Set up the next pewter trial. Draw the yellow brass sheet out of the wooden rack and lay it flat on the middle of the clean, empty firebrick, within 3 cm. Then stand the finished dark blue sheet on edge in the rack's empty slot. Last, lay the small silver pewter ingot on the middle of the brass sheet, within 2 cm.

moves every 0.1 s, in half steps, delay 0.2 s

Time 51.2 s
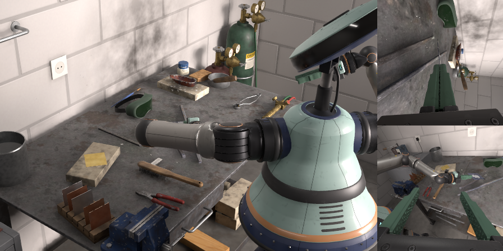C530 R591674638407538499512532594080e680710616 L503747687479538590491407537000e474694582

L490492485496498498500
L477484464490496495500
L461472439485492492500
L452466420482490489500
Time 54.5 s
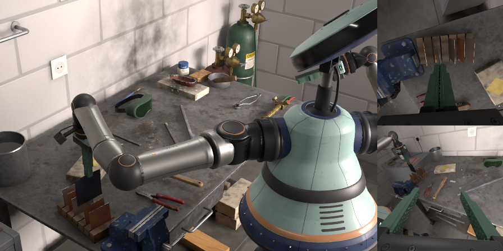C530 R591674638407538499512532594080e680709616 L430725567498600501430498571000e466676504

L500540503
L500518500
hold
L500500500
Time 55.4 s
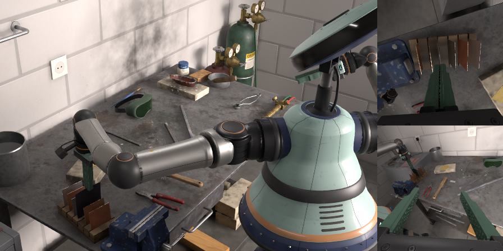C530 R591674638408538499512532594080e680709616 L429738569498600501430498572000e466675505

L500510500
L500510500
L500510500
L500510500
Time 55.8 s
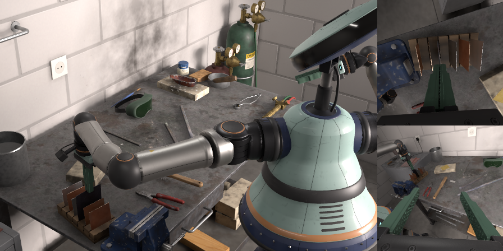C530 R591674638407538499512532594080e680709616 L430740568499600502430498572000e466675505

L500510500
L500508500
L500510500
L500510500
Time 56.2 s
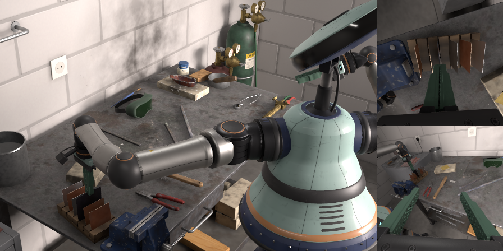C530 R591674638407538499512532594080e680709616 L430742568499600502430498572000e466675505

L500510500
L500510500
L500510500
L500510500
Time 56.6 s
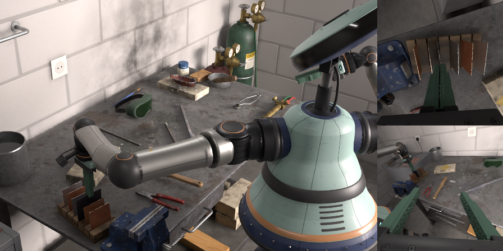C530 R591674638407538499512532594080e680709616 L430744568499600502430498572000e466675505

L500510500
L500500500
hold
L499498498
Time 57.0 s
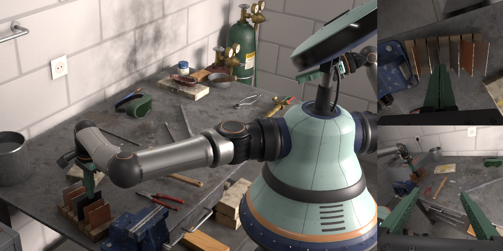C530 R591674638407538499512532594080e680709616 L430746569498600502430497572000e466675506

hold
hold
hold
L500500500500500500528
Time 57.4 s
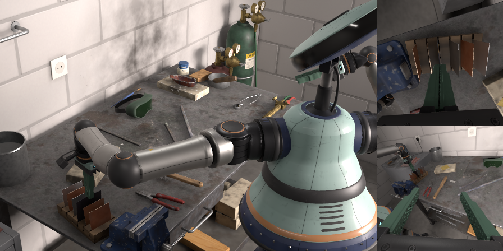C530 R591674638407538499512532594080e680709616 L430745568499600502430498572000e466675506

hold
hold
hold
hold
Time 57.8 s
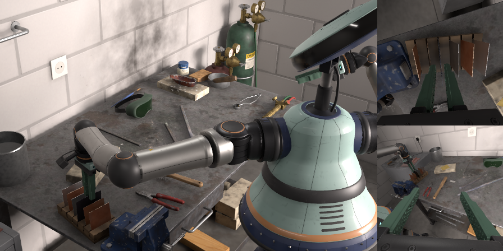C530 R591674638407538499512532594080e680709616 L430745568499600502430498572020e466675506

hold
L500492500
L500472500
L506452513502500499500
